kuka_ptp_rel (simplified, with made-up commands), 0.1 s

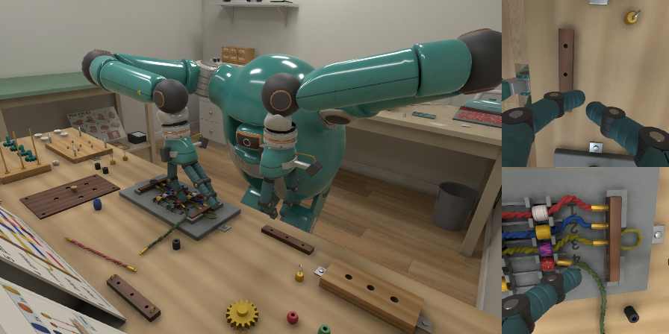R joints 122 46 -80 112 97 -77 2, 423 21 55, 0 14 -99, 1 99 14, 88, tips 0 -12 146, 12 82 143, -12 103 128. L joints 149 90 -114 131 -69 77 62, 381 243 93, -7 0 -100, 100 0 -7, 48, tips 0 9 145, 12 -9 146, -12 -103 128. Torso joints 358. Base. Camera 851 517 434, -73 -54 -42, -60 80 4

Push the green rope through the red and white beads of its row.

R: PTP_REL {A1 -0.23, A2 -0.58, A3 -0.18, A4 -0.32, A5 -0.44, A6 0.20, A7 0.21}
R: GRIP(86.4)
R: SET_thumb({thumb_x 0.0, thumb_y 0.9, thumb_z -0.6})
L: PTP_REL {A1 0.02, A2 -0.05, A3 0.02, A4 0.02, A5 0.02, A6 0.00, A7 0.07}
L: GRIP(48.4)
